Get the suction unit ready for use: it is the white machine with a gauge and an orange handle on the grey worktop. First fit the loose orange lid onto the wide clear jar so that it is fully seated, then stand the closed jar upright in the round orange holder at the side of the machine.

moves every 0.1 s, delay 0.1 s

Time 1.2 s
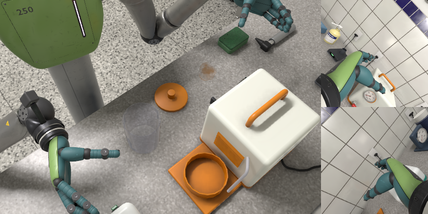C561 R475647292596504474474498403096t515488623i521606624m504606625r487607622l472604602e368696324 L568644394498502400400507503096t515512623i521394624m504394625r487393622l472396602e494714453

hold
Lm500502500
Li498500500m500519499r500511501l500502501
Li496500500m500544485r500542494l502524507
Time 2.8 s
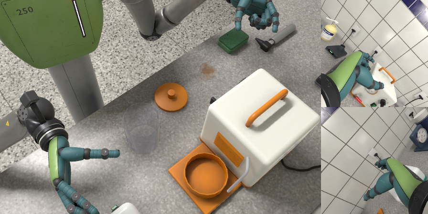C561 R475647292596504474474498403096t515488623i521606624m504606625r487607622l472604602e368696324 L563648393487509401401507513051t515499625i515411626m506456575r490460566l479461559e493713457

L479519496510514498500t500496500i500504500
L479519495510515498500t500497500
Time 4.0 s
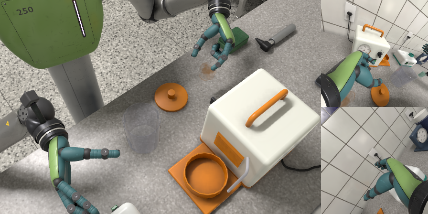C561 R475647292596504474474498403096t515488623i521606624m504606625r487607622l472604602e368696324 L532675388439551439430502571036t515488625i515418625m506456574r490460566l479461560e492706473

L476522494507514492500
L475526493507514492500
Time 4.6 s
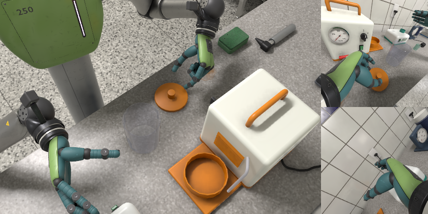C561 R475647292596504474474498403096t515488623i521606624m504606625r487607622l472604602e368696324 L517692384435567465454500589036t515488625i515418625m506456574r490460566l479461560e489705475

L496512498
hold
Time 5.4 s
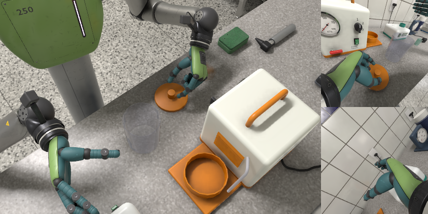C561 R475647292596504474474498403096t515488623i521606624m504606625r487607622l472604602e368696324 L513701381435568467455500589029t515483625i515422625m506456574r490460566l479461560e483706475

L496515496t501486498i501515498m500500498r500500498l500500498
L498509498t500498500i500502500m500501500r500500499l500500499e498497505
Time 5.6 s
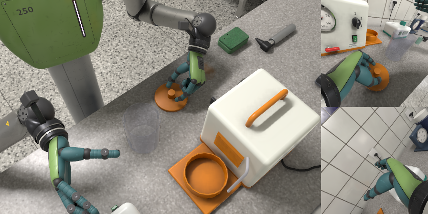C561 R475647292596504474474498403096t515488623i521606624m504606625r487607622l472604602e368696324 L512705380435568467455500589025t515481625i515425625m506456574r490460566l479461560e481706474

L499505500t500502500m500500501l500500501
Lr500500501l500500501
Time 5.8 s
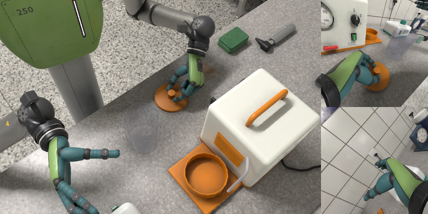C561 R475647292596504474474498403096t515488623i521606624m504606625r487607622l472604602e368696324 L512707380435568467455500589018t515477624i515430625m506457574r490460565l479461559e480706475

hold
Lt500501500
Lt500496500i500502500
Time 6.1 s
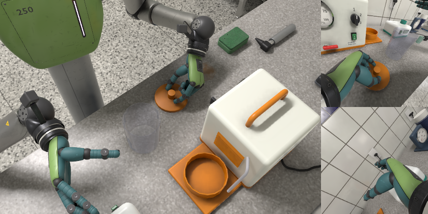C561 R475647292596504474474498403096t515488623i521606624m504606625r487607622l472604602e368696324 L512707380435568467455500589024t515480624i515426625m506456574r490460566l479461560e480706476

Lt500495500i500505500
Lt500495500
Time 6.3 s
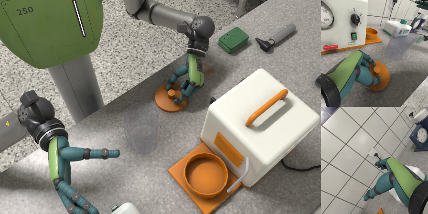C561 R475647292596504474474498403096t515488623i521606624m504606625r487607622l472604602e368696324 L512707380435568467455500589021t515478624i515427625m506456574r490460566l479461560e480706476

Lt500496500i500505500
Lt500496500i500505500
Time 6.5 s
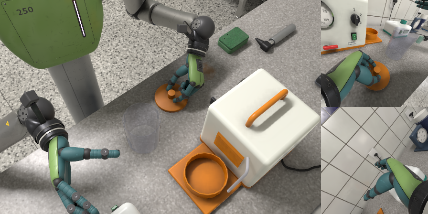C561 R475647292596504474474498403096t515488623i521606624m504606625r487607622l472604602e368696324 L512707380435568467455500589017t515475624i515430625m506456574r490460566l479461560e480706476

Lt500496500i500505500
Lt500496500i500505500
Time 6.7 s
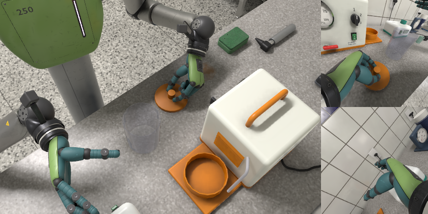C561 R475647292596504474474498403096t515488623i521606624m504606625r487607622l472604602e368696324 L512707380435568467455500589013t515473624i515434625m506456574r490460566l479461560e480706476

Lt500496500i500505500
Lt500498499i500503499
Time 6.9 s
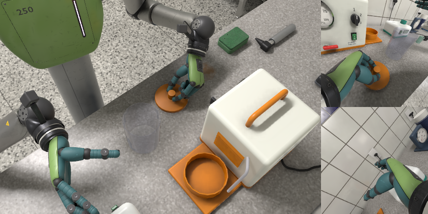C561 R475647292596504474474498403096t515488623i521606624m504606625r487607622l472604602e368696324 L512707380435568467455500589010t515471625i515435626m506456574r490460566l479461560e480706476

Lt500492497i501509497m500500498r500500498l500500499
Lt501485495i502514495m500500497r500500497l501500497
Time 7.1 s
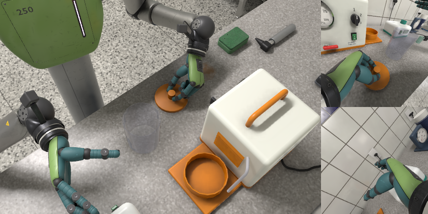C561 R475647292596504474474498403096t515488623i521606624m504606625r487607622l472604602e368696324 L512707380435568467455500589010t515471624i515436625m506456574r490460566l479461560e480706476

Lt501483495i502516495m500500497
Lm500500497r500500497l501499497
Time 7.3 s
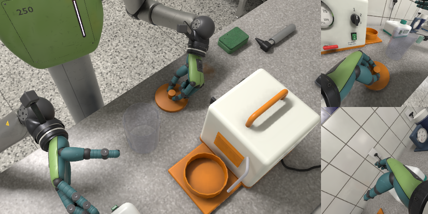C561 R475647292596504474474498403096t515488623i521606624m504606625r487607622l472604602e368696324 L512707380435568467455500589009t515470624i515437625m506456572r490460564l479461558e480706476

Lm500500497r500500497
Lt502484495m500500497r500500497l500500498
Lm500500497r500500497l500500498
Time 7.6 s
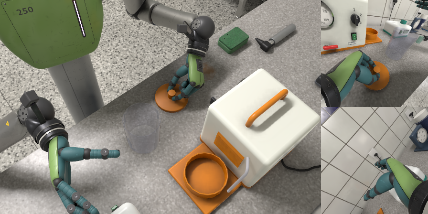C561 R475647292596504474474498403096t515488623i521606624m504606625r487607622l472604602e368696324 L512707380435568467455500589008t515470624i515437625m506456570r490460562l479460556e480706476

hold
Lm500500497r500499497l500499498
Le511491514
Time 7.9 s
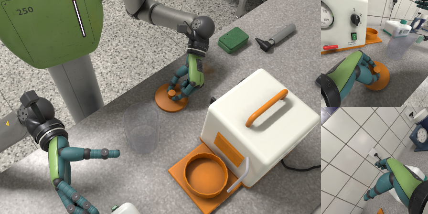C561 R475647292596504474474498403096t515488623i521606624m504606625r487607622l472604602e368696324 L512707380435568467455500589008t515470624i515437625m506456567r491460559l479460554e480706476

Lm500500497l500499498e522481527
L500500500m500500497r499499499e526476530
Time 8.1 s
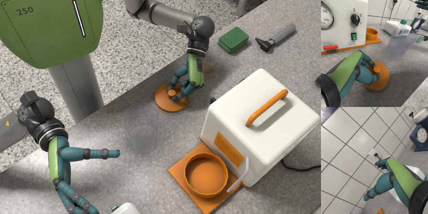C561 R475647292596504474474498403096t515488623i521606624m504606625r487607622l472604602e368696324 L512707380435568467455500589008t515470624i515437625m506456566r491459557l479459553e482704478

Le526474527
Le526473525
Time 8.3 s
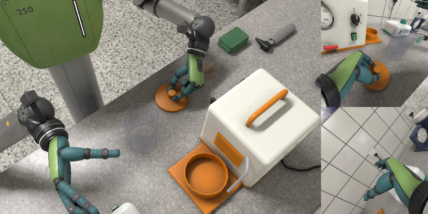C561 R475647292596504474474498403096t515488623i521606624m504606625r487607622l472604602e368696324 L512707380435568467455500589008t515470624i515437625m506456564r490459557l478459552e487699485

Lm500499500r500498499l500499499e524473521
L499500500e516482513
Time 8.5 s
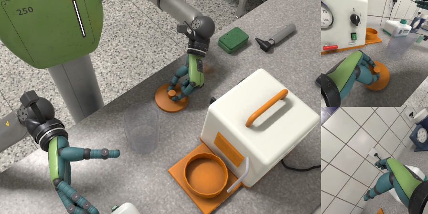C561 R475647292596504474474498403096t515488623i521606624m504606625r487607622l472604602e368696324 L512707380435568467455500589008t515470624i515437625m506456563r490459557l478459551e493693490

hold
hold
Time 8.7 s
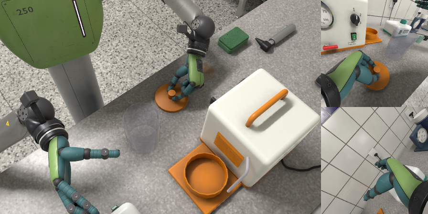C561 R475647292596504474474498403096t515488623i521606624m504606625r487607622l472604602e368696324 L512707380435569467455500589009t515470624i515437625m507455563r490457556l478458551e497688493

hold
L500492500
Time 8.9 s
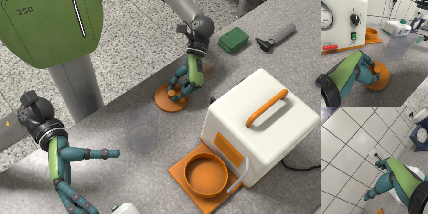C561 R475647292596504474474498403096t515488623i521606624m504606625r487607622l472604602e368696324 L512707380435568467455500589009t515470624i515437625m507455563r490457556l478458550e497688494

L500483500500501500500
L499475498
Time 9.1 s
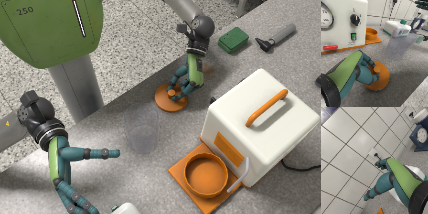C561 R475647292596504474474498403096t515488623i521606624m504606625r487607622l472604602e368696324 L512705380435568467455500589009t515470624i515437625m507455563r490457556l478458550e498688494

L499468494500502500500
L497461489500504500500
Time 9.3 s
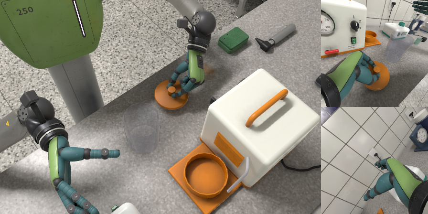C561 R475647292596504474474498403096t515488623i521606624m504606625r487607622l472604602e368696324 L512700380435568468455500590009t515470624i515437625m507455563r490457556l478458550e501687493

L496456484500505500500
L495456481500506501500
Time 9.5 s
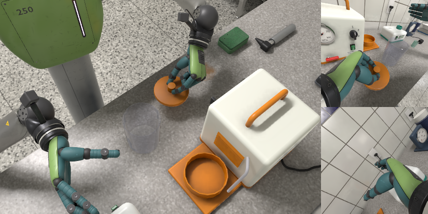C561 R475647292596504474474498403096t515488623i521606624m504606625r487607622l472604602e368696324 L511692377434569469458500591009t515470624i515437625m507455563r490457556l478458550e508686491

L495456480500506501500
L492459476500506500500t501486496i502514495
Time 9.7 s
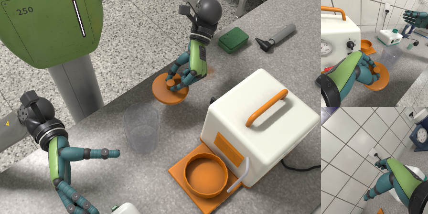C561 R475647292596504474474498403096t515488623i521606624m504606625r487607622l472604602e368696324 L510682373433568472462500592005t515467623i516440625m507455563r490457556l478458550e519684486

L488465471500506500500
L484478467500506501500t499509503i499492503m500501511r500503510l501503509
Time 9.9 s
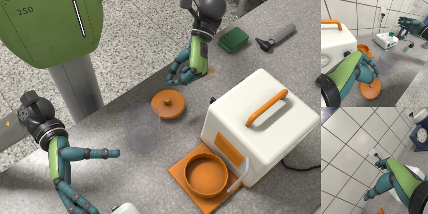C561 R475647292596504474474498404096t515488623i521606624m504606625r487607622l472604602e368696324 L509672368432569476466500594000t516459621i517448622m507455563r490457556l478458550e532679479

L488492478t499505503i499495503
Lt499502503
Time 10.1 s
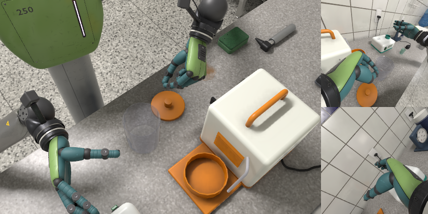C561 R475647292596504474474498404096t515488623i521606624m504606625r487607622l472604602e368696324 L505667361430569479471499596000t516460622i517447623m507456566r490458558l478459553e544671471

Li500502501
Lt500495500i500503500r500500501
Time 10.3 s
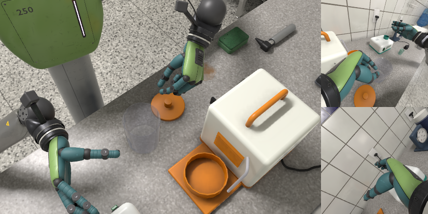C561 R475647292596504474474498403096t515488623i521606624m504606625r487607622l472604602e368696324 L504667359430568480471499596000t515464624i516443625m507456573r490460565l479461559e546669469

L500500500500500500500t500498500i500501500
L503505503500501500500t500508500i499492500
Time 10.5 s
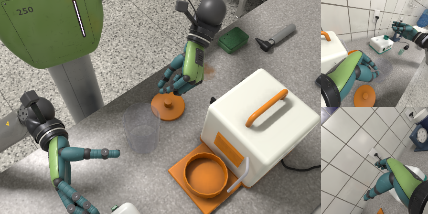C561 R475647292596504474474498403096t515488623i521606624m504606625r487607622l472604602e368696324 L504667359430568479471499596000t515462625i516444625m507456574r490460566l479461559e546670470

L508513508500502500500t500515500i499486500
L513521512500504500500t500518500i499482500
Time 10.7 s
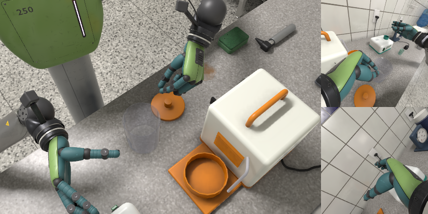C561 R475647292596504474474498403096t515488623i521606624m504606625r487607622l472604602e368696324 L504667360430568480472499596000t515463625i516443625m507456574r490460566l479461559e545670470

L516527516500505500500t500518500i500482500
L517534517500506500500t500514500i500486500
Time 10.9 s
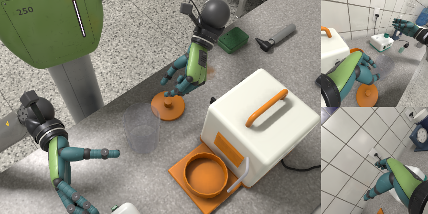C561 R475647292596504474474498403096t515488623i521606624m504606625r487607622l472604602e367696324 L507672363429568482474499597016t515475625i515431625m507456574r490460566l479461559e541674473

L517540518500506500500
L513539515500505500500
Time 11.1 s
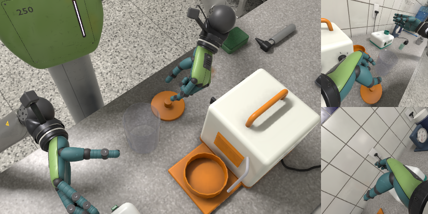C561 R475647292596504474474498403096t515488623i521606624m504606625r487607622l472604602e367696324 L511679367428568485479500598032t515485625i515421625m507456574r490460566l479461559e535678477

L507535511500504499500
L502528506500502499500
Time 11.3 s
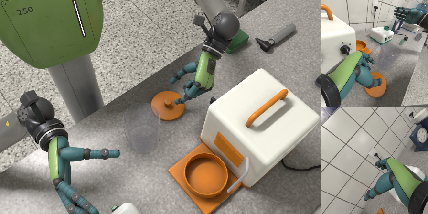C561 R475647292596504474474498403096t515488623i521606624m504606625r487607622l472604602e367696324 L514688370427568487482500598036t515488625i515418625m507456574r490460566l479461559e529682480

L499520502
L498511500
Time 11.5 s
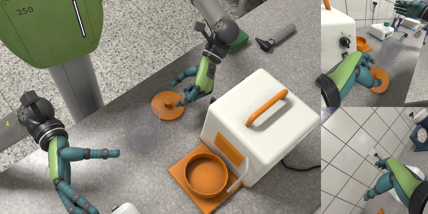C561 R475647292596504474474498403096t515488623i521606624m504606625r487607622l472604602e368696324 L514695372427568489484500599037t515488625i515418625m507456574r490460566l479461559e526683481

hold
L499501500
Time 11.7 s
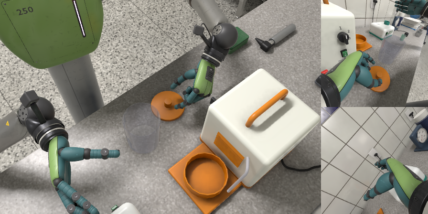C561 R475647292596504474474498403096t515488623i521606624m504606625r487607622l472604602e368696324 L514697372428568488484500599037t515488625i515418625m507456574r490460566l479461559e525684481

L500500500
L500500500t500498500i500501500
L497504500t500494500i500505500
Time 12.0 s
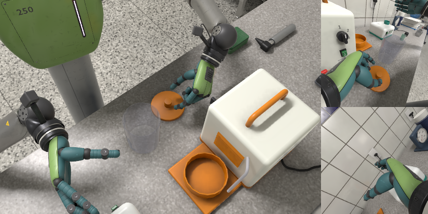C561 R475647292596504474474498403096t515488623i521606624m504606625r487607622l472604602e368696324 L514698372428568489484500599037t515488625i515418625m507456574r490460566l479461559e525684481

L493509499
L491515499t500496500i500505500
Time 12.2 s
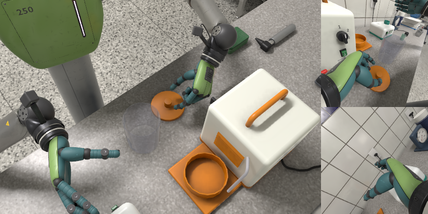C561 R475647292596504474474498403096t515488623i521606624m504606625r487607622l472604602e368696324 L513698372428568489484500599034t515486625i515419625m507456574r490460566l479461559e525684482

L491519499t500499500i500502500
L493517499t500494499i500507499m500501499r500500499l500500499
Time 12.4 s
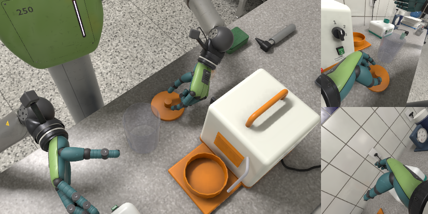C561 R475647292596504474474498403096t515488623i521606624m504606625r487607622l472604602e368696324 L511701372428568489484500599029t515483625i515423625m507456574r490460566l479461559e523685482

L495511499t500498500i500502500m500501500r500499500l500500501
L498506500t500495499i500505499r500500499l501500500
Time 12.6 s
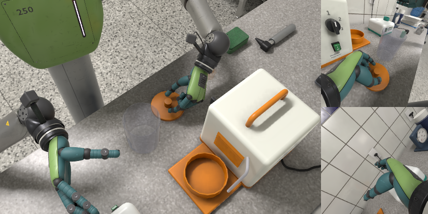C561 R475647292596504474474498403096t515488623i521606624m504606625r487607622l472604602e368696324 L510705371428568489484500599026t515481624i515425625m507456574r490460566l479461559e521686482

Lt500501500i500499500r500500501l500500501
hold
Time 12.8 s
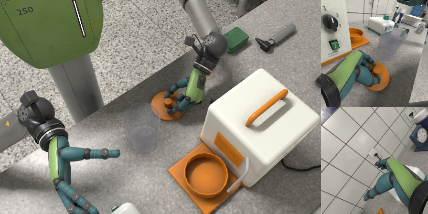C561 R475647292596504474474498403096t515488623i521606624m504606625r487607622l472604602e368696324 L509707371428568489484500599022t515479624i515427625m507457574r490460566l479461560e521687482

hold
Lt500497500i500503500
Lt500496500
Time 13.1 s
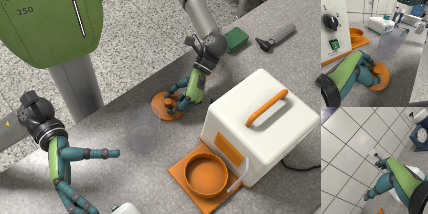C561 R475647292596504474474498403096t515488623i521606624m504606625r487607622l472604602e368696324 L509707371428568489484500599023t515480624i515426625m507457574r490460566l479461560e521687482

Lt500496500i500503500
Lt500496500i500503500
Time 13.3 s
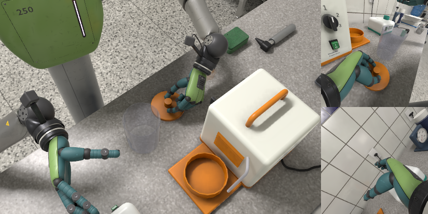C561 R475647292596504474474498403096t515488623i521606624m504606625r487607622l472604602e368696324 L509707371428568489484500599019t515477624i515429625m507457574r490460567l478461560e521687482

hold
Lt500497500i500503500
Lt500497500i500503500
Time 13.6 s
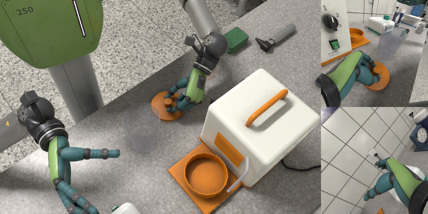C561 R475647292596504474474498403096t515488623i521606624m504606625r487607622l472604602e368696324 L509707371428568489484500599015t515474624i515431625m507457574r490460567l478461560e521687482

Lt500497500i500503500
Lt500496500i500503500
Lt500496500i500503500
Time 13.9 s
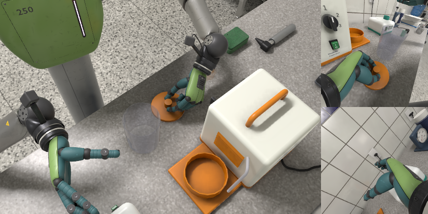C561 R475647292596504474474498403096t515488623i521606624m504606625r487607622l472604602e368696324 L509707371428568489484500599012t515472624i516434625m507457574r490460567l478461560e521687482

Lt500501500i500499500
Lt500495499i500505499r500500499l500500499
Lt500489497i501511497m500500497r500500497l501500497
Lt501485496i502514496
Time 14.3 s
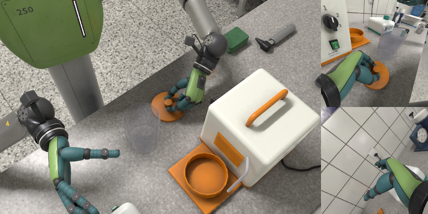C561 R475647292596504474474498403096t515488623i521606624m504606625r487607622l472604602e368696324 L509707371428568489484500599010t515471624i515434625m507457574r490460566l478461560e521687482

Lm500500497r500500497l501499497
Lt502485496i502514496m500500497r500500497l501500497
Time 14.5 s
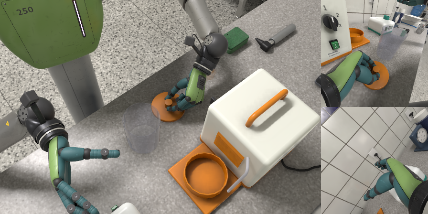C561 R475647292596504474474498403096t515488623i521606624m504606625r487607622l472604602e368696324 L509707371428568489484500599008t515469624i515436625m507457571r490460564l479461558e521687482

Lt502485495i502515495m500500497r500500497l500500498
Lm500500497r500500497l500500498
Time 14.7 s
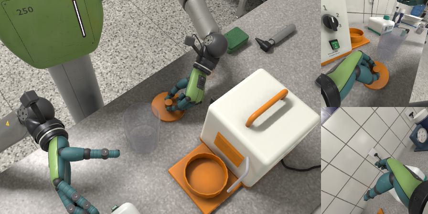C561 R475647292596504474474498403096t515488623i521606624m504606625r487607622l472604602e368696324 L509707371428568489484500599008t515469624i516436625m507457570r490460562l479460556e521687482

Lt501485495i502516495m500500497r500500497l500500498
L500498500m500500497l500499498
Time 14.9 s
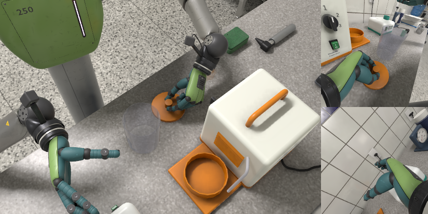C561 R475647292596504474474498403096t515488623i521606624m504606625r487607622l472604602e368696324 L509707371428568489484500599007t515469624i516436625m507457568r490460560l479460555e521687482

L500491500m500500497r500499498l500499498
L500482500m500499498l500499498
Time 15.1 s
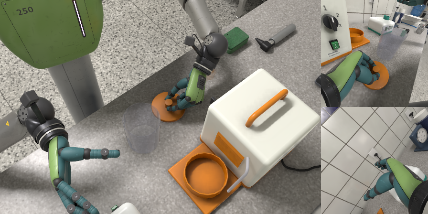C561 R475647292596504474474498403096t515488623i521606624m504606625r487607622l472604602e368696324 L509707371428568489484500599007t515469624i515436625m507457566r490460559l479460553e521687482

L499474499500501500500
L499467498m500499499r499499499l500499499
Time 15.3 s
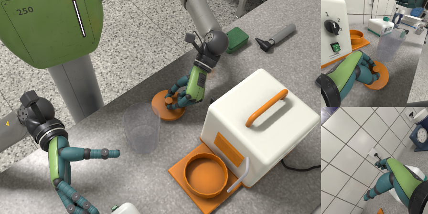C561 R475647292596504474474498403096t515488623i521606624m504606625r487607622l472604602e368696324 L509703371428568489484500599007t515469624i515436625m507456564r490459558l479459552e522686482

L498461497500502500500
L497456496500503500500
